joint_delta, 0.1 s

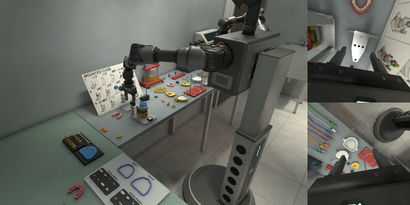R joints 122 53 -123 123 -75 12 98, 435 -367 251, 0 0 -100, -85 53 0, 81. L joints 90 33 -124 64 -59 14 40, 607 394 62, 0 0 -100, 100 9 -1, 72. Torso joints 838. Base. Camera -458 1040 755, 67 -55 -50, -63 -78 0

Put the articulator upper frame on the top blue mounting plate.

R502501500502499500501500 L477495501482515496494500 B500500500
